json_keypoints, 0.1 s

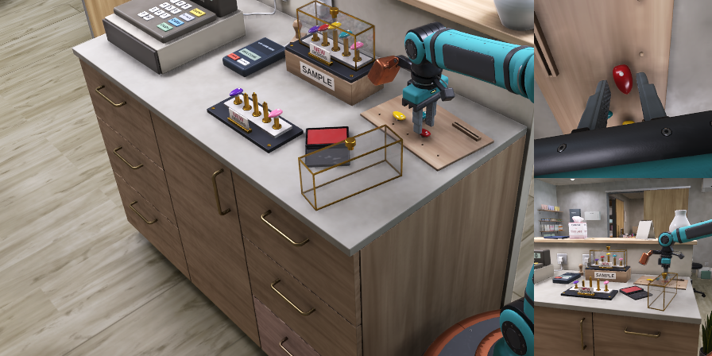R 517 110 903, 0 0 -100, -46 89 0, 33. Base. Camera -875 661 1971, 77 -8 -63, -19 -98 -10
{"arm": {"points": [516.9, 109.0, 1023.0, 528.9, 86.2, 902.9, 504.6, 132.9, 903.1]}, "base": [0.0, 0.0, 0.000]}

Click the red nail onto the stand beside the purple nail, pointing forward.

{"arm": {"points": [517.0, 109.3, 1005.8, 529.1, 86.5, 885.7, 504.4, 133.1, 886.0]}, "base": [0.1, 0.2, 0.000]}
